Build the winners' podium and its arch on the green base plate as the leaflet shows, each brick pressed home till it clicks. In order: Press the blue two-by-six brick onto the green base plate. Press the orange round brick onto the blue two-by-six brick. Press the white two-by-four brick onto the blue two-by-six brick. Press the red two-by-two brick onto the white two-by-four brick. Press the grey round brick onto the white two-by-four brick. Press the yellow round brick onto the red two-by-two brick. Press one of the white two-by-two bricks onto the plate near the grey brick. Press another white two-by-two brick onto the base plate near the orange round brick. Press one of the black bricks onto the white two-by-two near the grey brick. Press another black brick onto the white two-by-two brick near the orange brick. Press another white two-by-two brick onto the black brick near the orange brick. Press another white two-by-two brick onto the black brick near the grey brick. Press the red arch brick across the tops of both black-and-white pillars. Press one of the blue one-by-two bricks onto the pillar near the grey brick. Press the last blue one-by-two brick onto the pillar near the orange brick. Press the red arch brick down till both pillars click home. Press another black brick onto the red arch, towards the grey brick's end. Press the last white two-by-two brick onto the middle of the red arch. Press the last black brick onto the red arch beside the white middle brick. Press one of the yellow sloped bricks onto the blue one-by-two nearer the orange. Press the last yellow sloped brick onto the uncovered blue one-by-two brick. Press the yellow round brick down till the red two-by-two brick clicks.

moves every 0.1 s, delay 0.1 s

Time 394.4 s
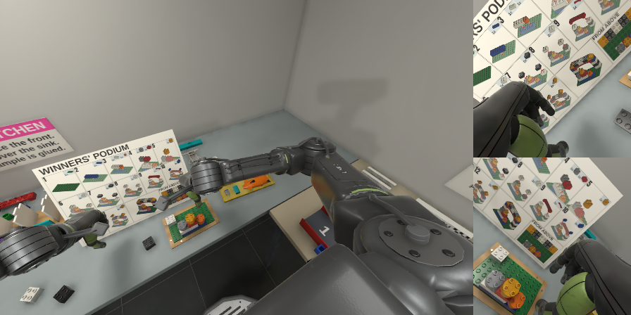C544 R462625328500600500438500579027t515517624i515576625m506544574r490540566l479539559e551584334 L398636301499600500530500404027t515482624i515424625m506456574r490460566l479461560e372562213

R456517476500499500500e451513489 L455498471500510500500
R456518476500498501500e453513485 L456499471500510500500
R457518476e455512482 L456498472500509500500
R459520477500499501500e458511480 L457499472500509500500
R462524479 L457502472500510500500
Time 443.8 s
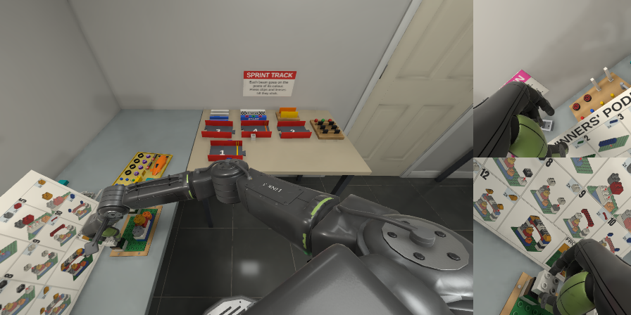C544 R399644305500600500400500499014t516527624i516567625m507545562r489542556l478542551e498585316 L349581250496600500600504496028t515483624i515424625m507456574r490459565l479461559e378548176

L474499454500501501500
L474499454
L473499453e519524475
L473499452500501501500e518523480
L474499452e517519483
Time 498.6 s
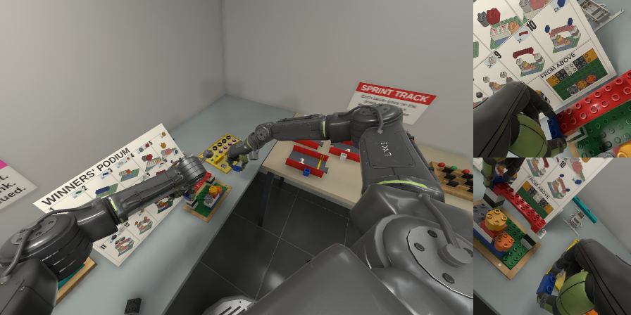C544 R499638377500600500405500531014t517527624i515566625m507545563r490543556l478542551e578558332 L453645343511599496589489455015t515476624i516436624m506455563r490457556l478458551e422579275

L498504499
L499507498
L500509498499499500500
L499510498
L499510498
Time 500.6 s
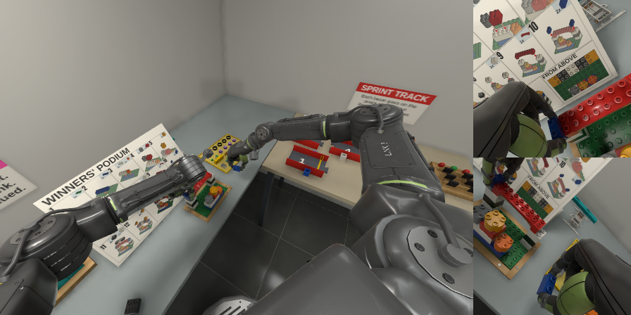C544 R499638377500600500405500531014t516527624i515566625m507545563r490543556l478542551e578558332 L453644343511599496589489456016t514476624i517437624m506455563r490457556l478458551e422579274

L501501498500500502500
L501502498501500503500
L500502500501499502500
L498500501500499501500
L499499499
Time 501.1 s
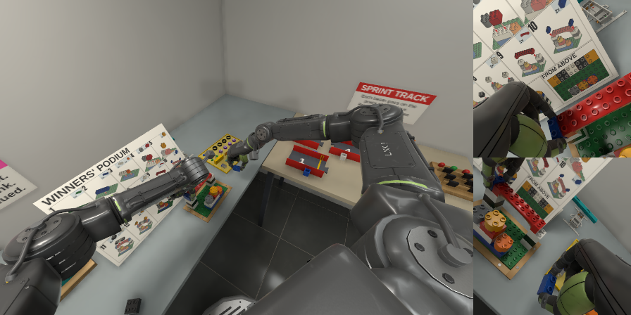C544 R499638377500600500405500531014t515527624i515567625m507545563r490543556l478542551e578558332 L453645343508600497590492456016t514476624i517437624m506455563r490457556l478458551e423580275

L501499498
L500499499
L499499500
L499502499
L499506498
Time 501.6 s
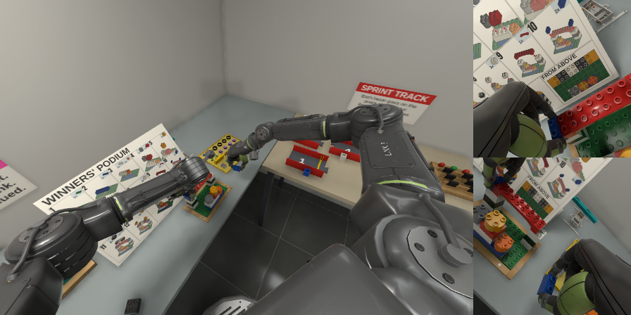C544 R499638377500600500405500531014t515527624i515567625m507545563r490543556l478542551e578558332 L453645343507600496590492457016t514476624i517437624m506455563r490457556l478458551e424580275

L499507498
L499506498499500500500
hold
hold
L499503498t504470490i504527489
L499502498500500500500t501489498i501510497
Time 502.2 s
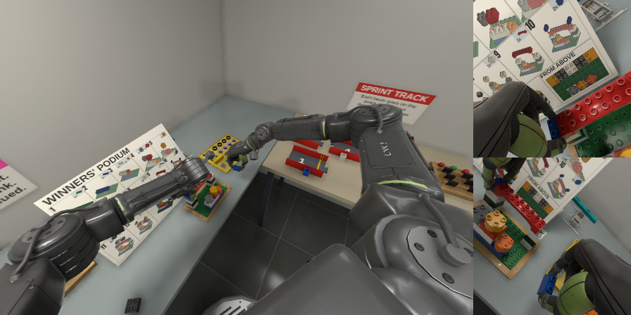C544 R499638377500600500405500531014t515527624i515567625m507545563r490543556l478542551e578558332 L452646344507600496590492456016t514477624i516437624m506455563r490457556l478458551e424580276

L499501498t500501500i501499500
Lt501503500i501497500
Lt501504499i501495500
L500498498t501507500i500489501m500501505r500502503l500501501
L500485498t501505500i499491501m500502507r500503504l501502505
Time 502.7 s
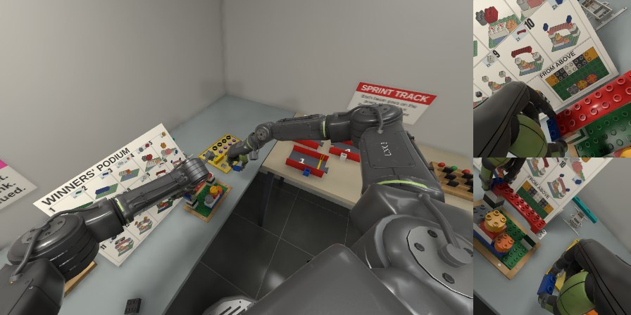C544 R499638377500600500405500531014t515527624i515567625m507545563r490543556l478542551e578558332 L453646343507600496590491456022t514481624i517432624m506455563r490457556l478458551e424581275

R498498498 L499470497500499500500t501501501m500502507r500502507l500501504
R488496499500502500500 L492459491500495500500t500498500m500500506l500501503
R475494499500505500500e478492510 L484455484500491500500m500499504r500501503l500500502
R462492499501507499500 L473464475501489501500m500499503r500500502
R454492499501509499500 L465476466500489501500r500500502l501500502e464480486
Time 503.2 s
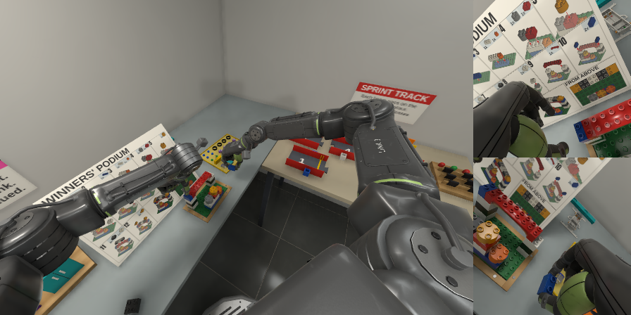C544 R492637377500600499407500536014t515527624i515567625m507545563r490543556l478542551e574556333 L448629339507600497593492465027t515483624i516425625m506457573r490460563l478460556e417574274

R453494498501509500500 L460488462500489500500r500500502e460473482
R458496499501508500500e465500507 L459495461500488500500r500500502l500500502e462472479
R474505499501506500500 L459499460499488501500e466473477
R490514498 L459500460499488501500e467479473
R498510498500501501500 L460499460499489500500l501501501e469482470
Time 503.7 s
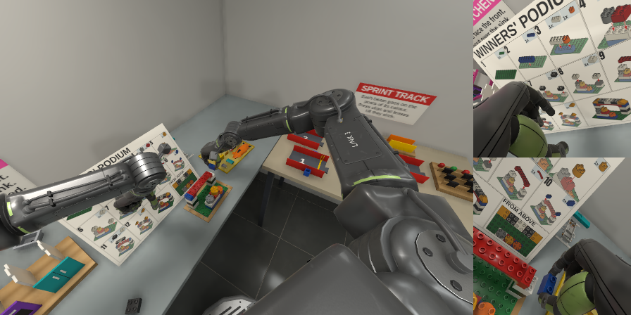C544 R473638377501600500412501548014t515527624i515567625m507545563r490543556l478542551e556553339 L427624319506600500599494485027t515483624i516425625m506457574r490460566l478460559e398562264

L460500460499489500500e470487466
R500498499 L459499461500488501500e474493466
L458501460500488501500e475497462
L459500461499489500500
L459498462500489501500
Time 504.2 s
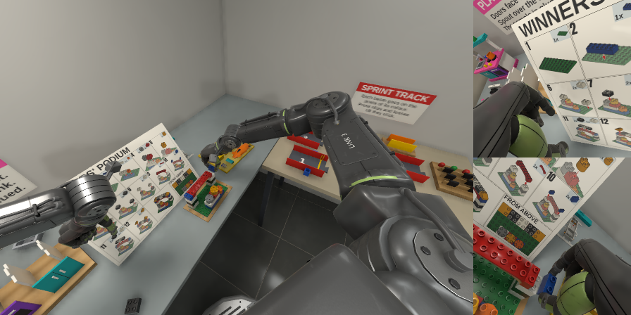C544 R473639377500600500413500548014t515527624i515567625m507545563r490543556l478542551e555555339 L404624298506600501600494507027t515483624i516425625m506457574r490460566l479461560e382556245

L460500461499489501500
L460499461499489501500
L460499461500489501500e489497457
L460500461500489501500e492496457
L460499462500489500500e495498457
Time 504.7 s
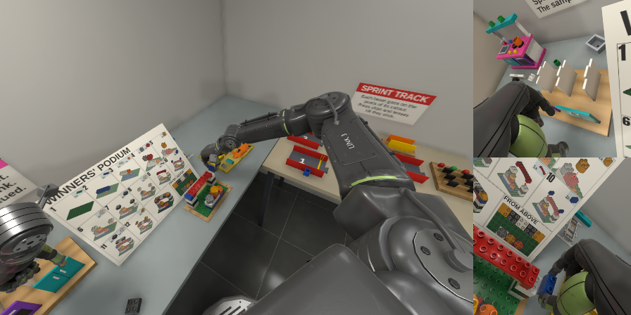C544 R473639377500600500413500548014t515527624i515567625m507545563r490543556l478542551e555554339 L382624277504600502596495528027t515483624i516425625m506457574r490460566l479461560e373555220

L460499462500489500500e498499459
L460499462500489501500
L460499462499489501500
L461499462499489501500
L461499463500488501500
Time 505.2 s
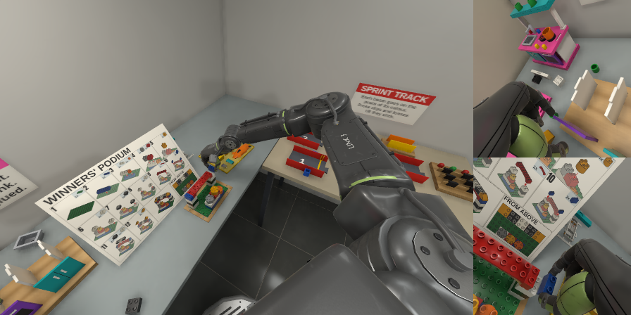C544 R473640378500600500413500548014t515527624i515567625m507545563r490543556l478542551e555555339 L360625256503600501588496547027t515483624i516425625m506457574r490460566l479461560e372555196

L461499462500488501500
L461499462500489501500
L461499462500489501500
L461498462499489501500
L461498463499489501500
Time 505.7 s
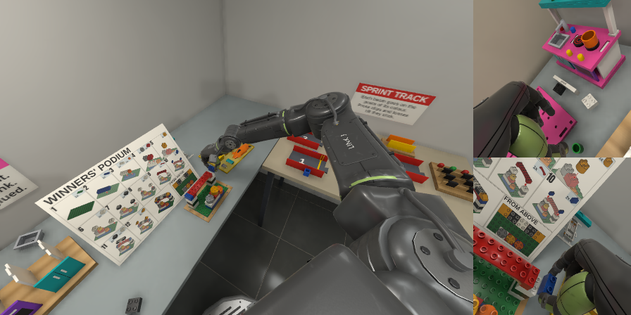C544 R473640378500600500413500548014t515527624i515567625m507545563r490543556l478542551e555555339 L337625236502600502576497565027t515483624i516425625m506457574r490460566l479461560e375555181

L461499463500489501500
L461502463500489501500
L462506464499489501500
L466518468499489501500
L472530473500489501500
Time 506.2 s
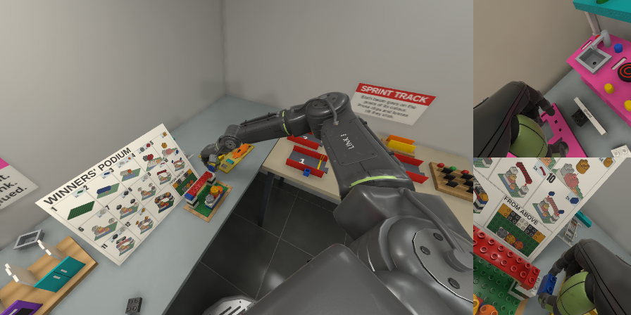C544 R473640378500600500413500548014t515527624i515567625m507545563r490543556l478542551e555555340 L315627215501600501560499580027t515483624i516425625m506457574r490460566l479461560e377556177

L481540481500489501500e492508525
L490544491499490501500
Rt502536484i507463482 L496537497499493502500
L501528499
L502514499500499501500
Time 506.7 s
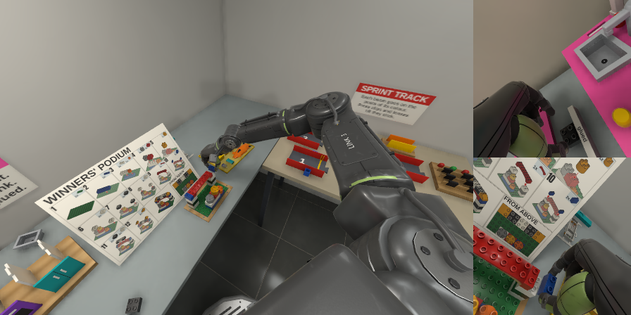C544 R473640378500600500413500548014t514527624i515567625m507545563r490543556l478542551e555555339 L307648208500600500546500589027t515483624i516425625m506457574r490460566l479461560e374561189

L502503500
hold
Rt508536484
hold
hold
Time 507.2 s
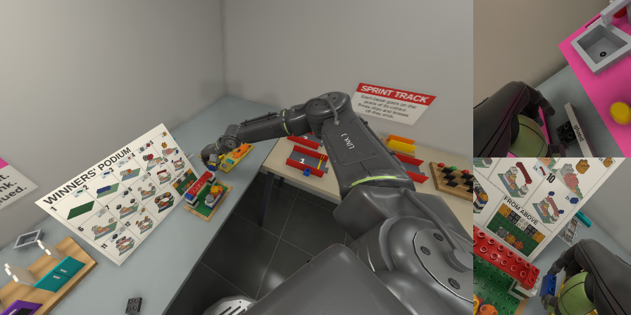C544 R473639378500600500413500548013t511527623i516566625m507545563r490543556l478542551e555555339 L307651208499600500546500589027t515483624i516425625m506457574r490460566l479461560e373563192

L502498501
R502499500
Rt509536484
L502498500
hold
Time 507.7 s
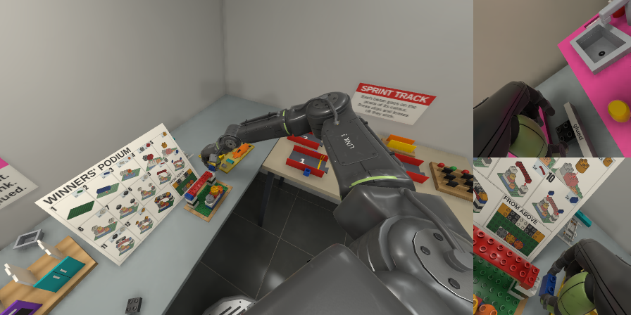C544 R473639378500600500413500548014t513527624i516566625m507545563r490543556l478542551e555555339 L308651208500600500546500589027t515483624i516425625m506457574r490460566l479461560e373563192

hold
R499502494499506500500
R496504490497511500500
R496504492497508500500
R499504497
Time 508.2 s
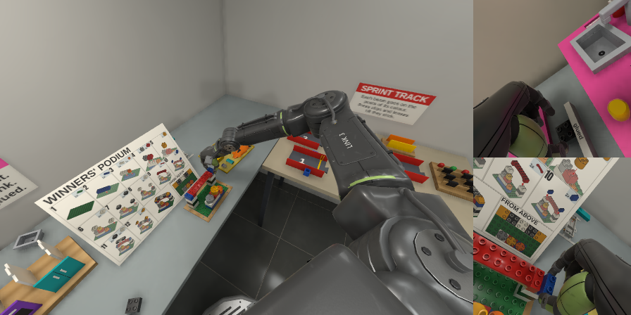C544 R471641375500600497418502557014t515527624i516566625m507545563r490543556l478542551e554554340 L308651208499600500546500589027t515483624i516425625m506457574r490460566l479461560e373563192

R499503500
R498501500
R500501498
R502501497 L501499500
R502500498
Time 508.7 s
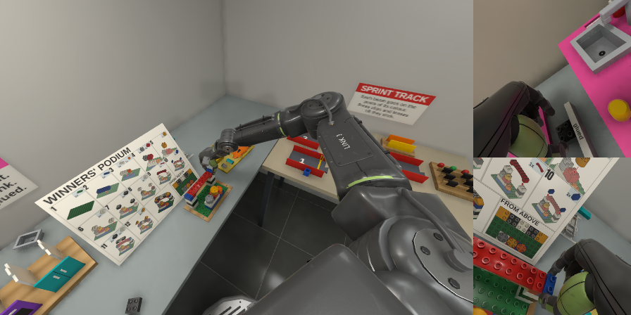C544 R471642375500600497418502558014t515527624i516566625m507545563r490543556l478542551e552555340 L308651209499600500546500589027t515483624i516425625m506457574r490460566l479461560e373563192

R500501499
R501504499500500499500
R502508498
R503510498t507537484i506464483
R503512498499500499500
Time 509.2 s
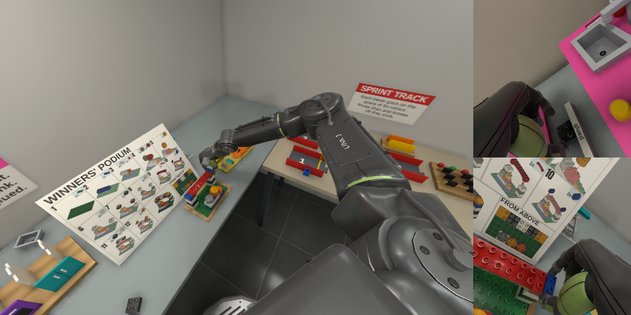C544 R470642376500600498418502558014t514527624i516566625m507545563r490543556l478542551e552555340 L308651209499600500546500589027t515483624i516425625m506457574r490460566l479461560e373563192

hold
Rt505537484
R504511498
hold
R503507499
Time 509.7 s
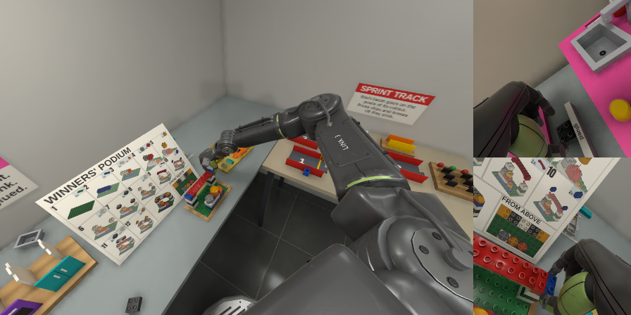C544 R470643376501600497418502558014t513526624i515566625m507545563r490543556l478542551e551556340 L308651209500600500546500589027t515483624i516425625m506457574r490460566l479461560e373563193

R503501499500500500500
R501495500
R501493500
R501492500
hold
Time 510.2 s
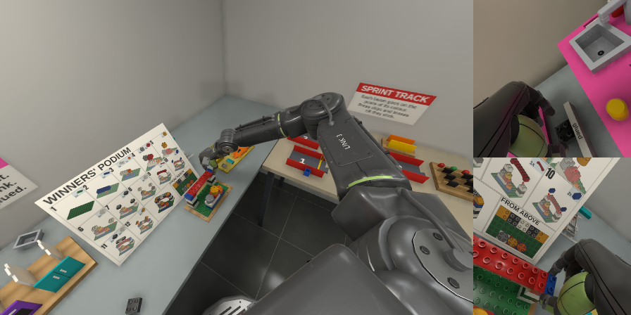C544 R471642375501600497418503558014t513526624i515566625m507545563r490543556l478542551e553555339 L308651208500600500546500589027t515483624i516425625m506457574r490460566l479461560e374563191

hold
hold
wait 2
R500498499
R500498498
hold
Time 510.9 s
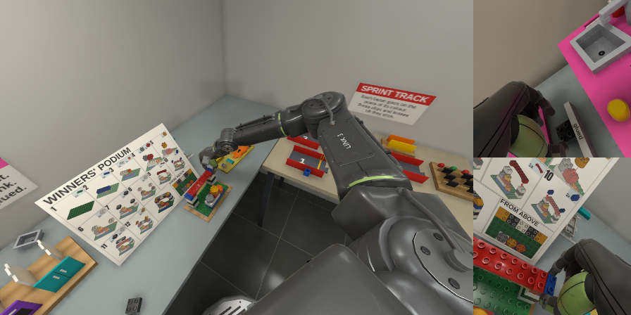C544 R471641375501600497418503558014t513526624i515566625m507545563r490543556l478542551e553555340 L308651208500600500546500589027t515483624i516425625m506457574r490460566l479461560e373563191

R501501499
R502502500
R502503501
R502503501
R502502501
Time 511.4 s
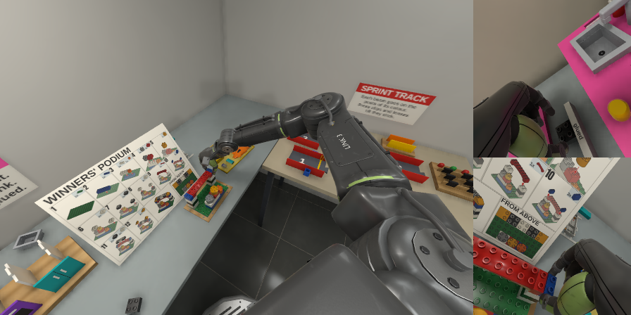C544 R471642375501600497418503558014t513526624i515566625m507545563r490543556l478542551e552555340 L308651208500600500546500589027t515483624i516425625m506457574r490460566l479461560e373563192

R502501500
hold
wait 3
R502501499
hold
hold
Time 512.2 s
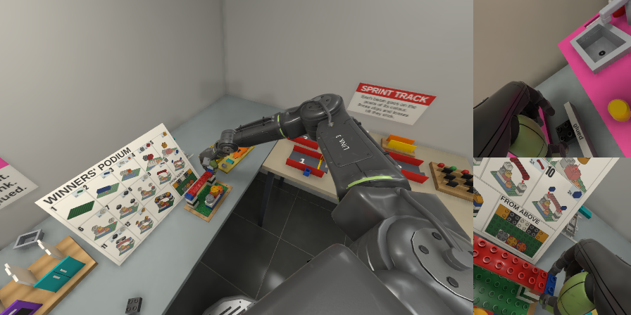C544 R471643376501600497418502558014t513526624i515566625m507545563r490543556l478542551e552556340 L308651208500600500546500589027t515483624i516425625m506457574r490460566l479461560e373563192

R503506499
R504511499500500499500
R504511499
hold
hold
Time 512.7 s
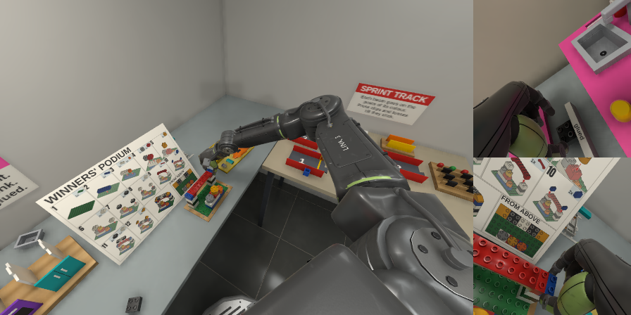C544 R471643377501600498418502557014t513526624i515566625m507545563r490543556l478542551e552557341 L308651209499600500546500589027t515483624i516425625m506457574r490460566l479461560e373563193

R504506499t504529490i504472489
R503502499499500500500t501510498i501490498e499496500
Rt500499500i497501500e498497500
Rt498497500i491503500
R502501499t500495500i497505500
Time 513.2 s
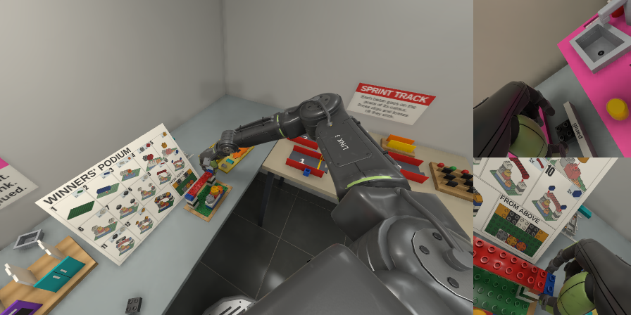C544 R471643376500600497418502558016t513525624i519567626m507545563r490543556l478542551e552556340 L308651209500600500546500589027t515483624i516425625m506457574r490460566l479461560e373563192

R502497500t501493500i498507499m500499505r500498504l500498504
R501484500t502496500m500499506r500499503l500499503
R500474498t502507501i499493500m499499511r500498510l501498508
R496480492501498500500t501512501i500490501
R493492484501497500500t500512500i500489500l501499505
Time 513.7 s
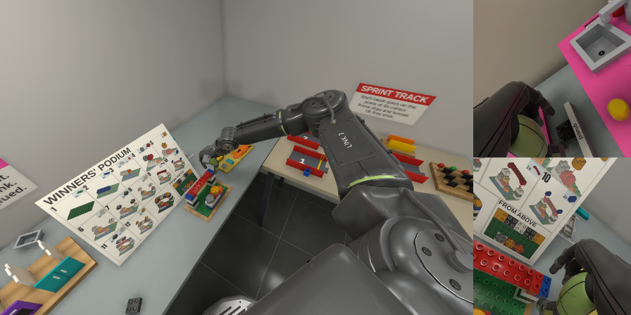C544 R471638375501600497418502557023t515521624i515573625m507543569r490541560l478540555e553553339 L308651208500600500546500589027t515483624i516425625m506457574r490460566l479461560e373563191

R489499478501496500500t500506500i501493500
R486500474501495501500t501510497i502489497m500500499r500500499l500500499
R487500475501495501500t500503500i500495500m501500500r500499500l501500500
R490500480501496501500t500503500l500500501
R493500486i499501501m500500501l500500501e494499500
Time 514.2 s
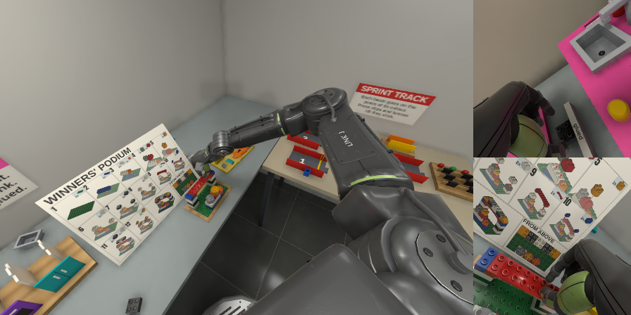C544 R465637364500600499414501551000t515536623i516557624m506543574r490540566l479539559e552553340 L308651208500600500546500589027t515483624i516425625m506457574r490460566l479461560e373563192

R497500492501499500500t501511497i502489496m499500499r500501499l500500499
R499500496t500499500i500499500m499500500r500501500l500500499
Rt501508497i502491497m500500498r500501498l500500499
R502502500t499496502i499505502m500500501r500500501l500500501
R502504500
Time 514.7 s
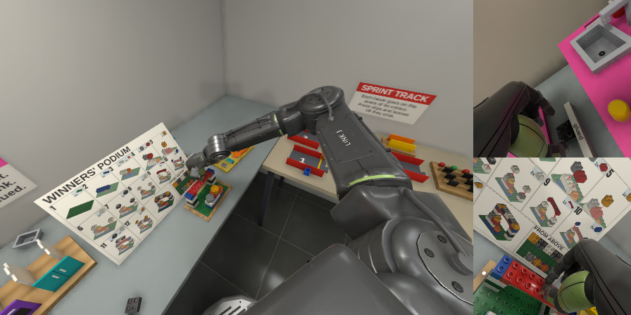C544 R462636360500600501413500549000t516539623i517553624m506543574r490541566l479539559e550552340 L308650209499600500546500589027t515483624i516425625m506457574r490460566l479461560e374562191

R503507499499500500500r500500501
R504509498499500499500t500499500
R506513498
R507516498499500499500t501498500
R507518498498500499500
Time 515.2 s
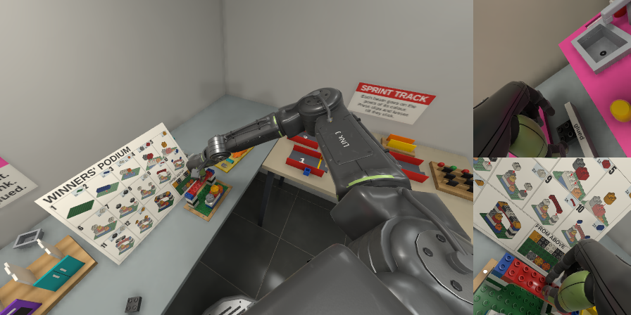C544 R462638361500600500413500549000t514539623i516557626m506543575r490541566l479539560e550553341 L308650209499600500546500589027t515483624i516425625m506457574r490460566l479461560e373562192

R508520499498500498500t502496502
Rt503496502
Rt503494503
Rt504493503
hold
Rt504492502i500499499 L500501502t500499500
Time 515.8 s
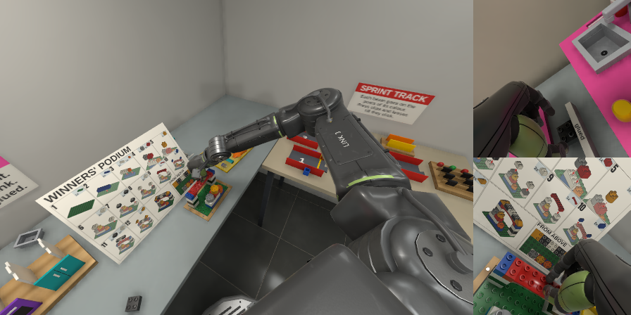C544 R463638361501600500413501549000t513539623i516558626m506543575r490541566l479539560e550553341 L308650210499600500546500589027t515483624i516425625m506457574r490460566l479461560e373563193

R504513500500500500500t505492502 L501514502t500493499i500506499m500500499r500500499l500500499
R503506501t505491503 L501525502500500499500t500495500i499504500m500500501r500500499l500499500
R501500501500500501500t505491503 L501522502t500496500i499504500r500499500
R501494500 L501512500t500498501i500503501m500500501r500500501
R502483498t501493501i500504501 Lt500497500i500504500
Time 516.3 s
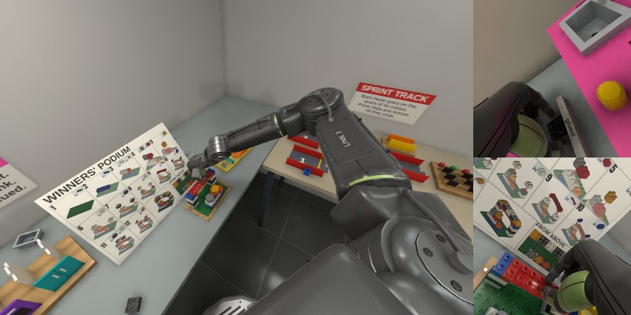C544 R463637360501600500413501549000t516535625i516557625m506543575r490541566l479539560e551552340 L308658209501600500546500589020t515478624i515429625m506457574r490460566l479461560e373567196

R500469499t498490500i499513501 Lt500496500i500505500l500501500
R494458499t497488498i499518500e499475498 L502498499t500495500i500506500
R486452500e491474498 L502496500t500491498i501510498m500500499r500500499l500500499
R478452501500500500500e486474497 L501484500t502477493i504523492m500500497r500500497l500500498
R474453501 L501470500500501500500t504464485i506535484l501500497
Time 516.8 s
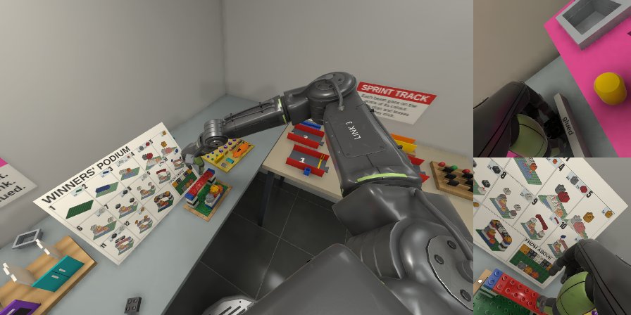C544 R460620360500600500413500549023t516520625i515573625m506543575r490541566l479539560e551543339 L308659208500600500546499589016t515475625i515432626m507457574r490460566l479461560e373567196

R472454501 L502457499500505500500t504462484i506535483m500500497r500500497l501500497
R472454501 L504447500500509500500t505461483i506537482m500500497r500500497
R472455500 L509445505500511500500m500500497r500500497l501500498
R472455501501501500500e472484493 L516449513500511500500m500500497r500500497l500500498
R472458502e472484491 L526460523500511500500m500500497r500500497l500500498
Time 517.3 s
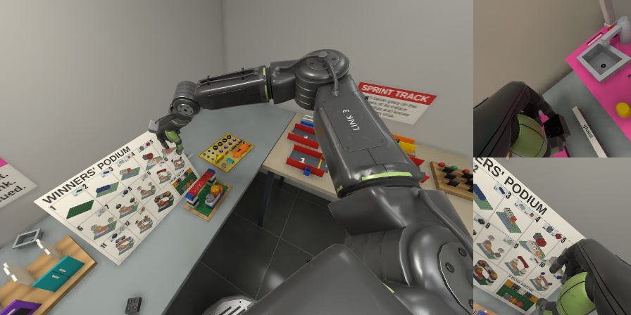C544 R444595361500600500413500549026t515518624i515575625m506543575r490541566l479539560e540533337 L310636210500600500556499583014t515473624i515434625m507457569r490460562l479461556e376557181

R473460502e472488491 L534472531500511500500
R479468501e477492492 L539485535499511500500m500500497r500499497l500499498
R486476500e482495494 L541493537500511500500
R494487500e491497496 L542498538500511500500
L542499538500511500500m500499498r499499499l500499499
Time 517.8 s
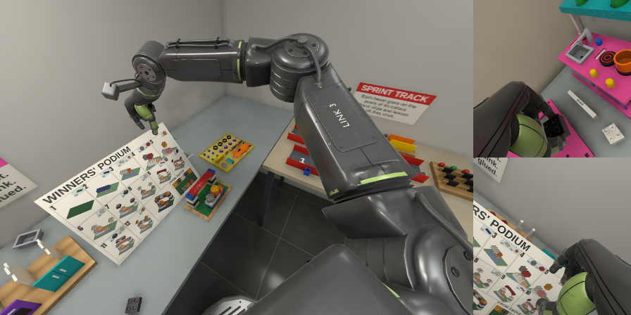C544 R431577361501600500413501549026t515518624i515575625m506543575r490541566l479539560e527527333 L327623226500600500572500570014t515473624i515434625m507456565r491460558l479460553e378555176

L542499537500511499500
L542499537500511499500e492499523
L542499537500511500500m500499499r500499499l500499499e492498527
L541498538500511500500e493499531
L541499537500511499500e494501535
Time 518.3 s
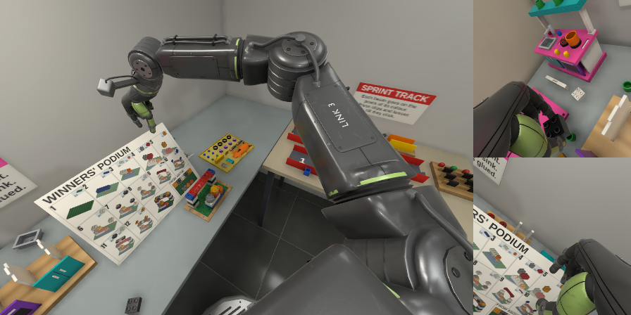C544 R430576361501600501413500549026t515518624i515575625m506543575r490541566l479539560e526526332 L349623247500600500585500553014t515473624i515434625m507455563r490459557l478459551e374555187

L539499534500510499500e495500534
L525499520500506500500
L509498506
R501498498
L500499499
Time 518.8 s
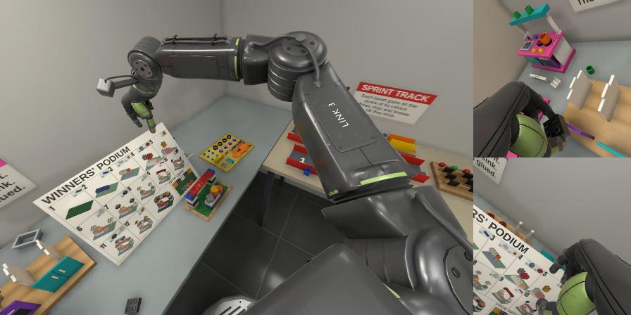C544 R430576361501600500413500549026t515518624i515575625m506543575r490541566l479539560e526526332 L364623261500600500591500541014t515473624i515434625m507455563r490458556l478458551e372555199

hold
hold
R502499501
R502498501
R502498500
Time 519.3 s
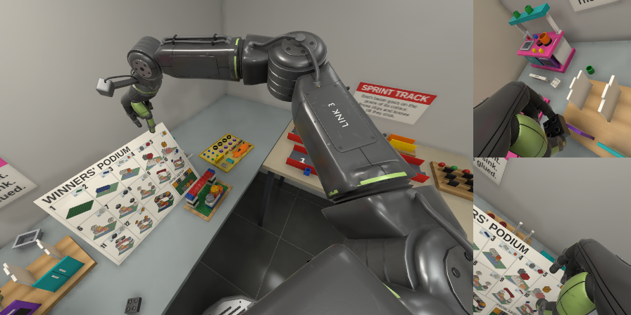C544 R430576361501600501413500549026t515518624i515575625m506543575r490541566l479539560e526526332 L364623261500600500591500541014t515473624i515434625m507455563r490458556l478458551e372555199

hold
hold
hold
L518498516500505500500
L536498532500509500500
L543499538500511500500
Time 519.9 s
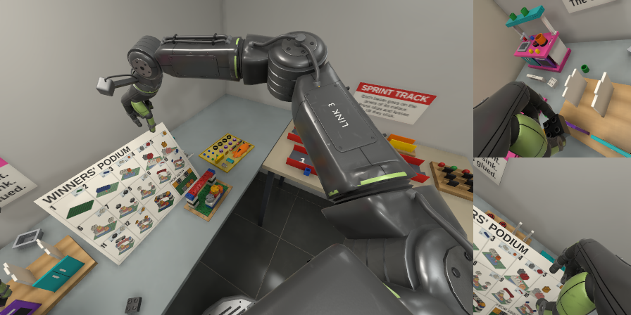C544 R430576361501600501413500549026t515518624i515575625m506543575r490541566l479539560e526526333 L369623266501600500593499536014t515473624i515434625m507455563r490458556l478458551e372555202

L542499538500511500500e505502547
L542498538500511500500e508499549
L541498537500511500500
L541499536500511500500
L542498536500511500500e518501547
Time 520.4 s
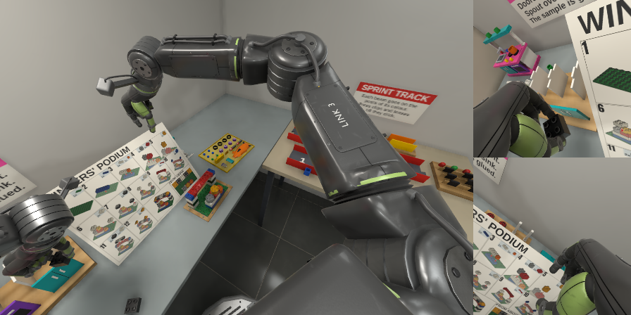C544 R430576361501600501413500549026t515518624i515575625m506543575r490541566l479539560e526526332 L391623287500600500599500516014t515473624i515434625m507455563r490458556l478458551e375556227

L542499537500511500500e521492547
L541499538501511500500e524490545
L541498538501511500500
L541498537500511500500
L541499536500511500500
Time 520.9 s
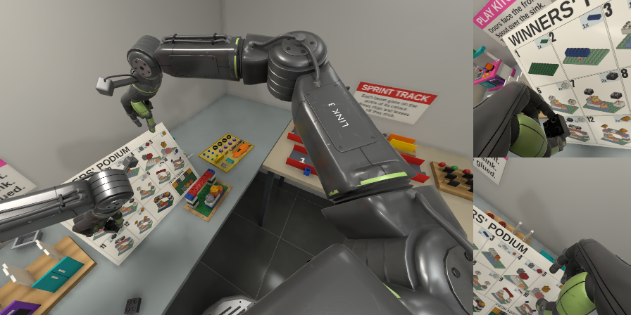C544 R430576361501600501413500549026t515518624i515575625m506543575r490541566l479539560e526526332 L414623307500600499600500496014t515473624i515434625m507455563r490458556l478458551e387554252

L541499536501511500500e532502533
L541499537501511500500e534499531
L541498537501511500500e535500528
L541499536500510500500e538502526
L540499536500510500500e540505524
